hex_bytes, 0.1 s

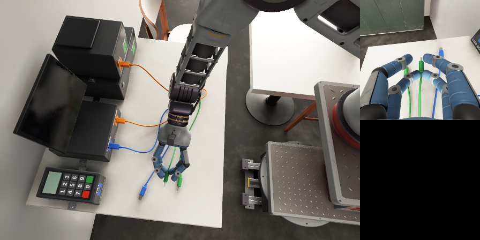R -8 697 146, -16 59 -79, -98 1 21, 19, tips 18 -21 147, 18 14 146, -18 11 146, -18 -6 146. Camera 759, 4 91 41, 100 -4 0

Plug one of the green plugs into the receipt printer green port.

83A82977A777802865CC48008008008008757FA800800800800800800
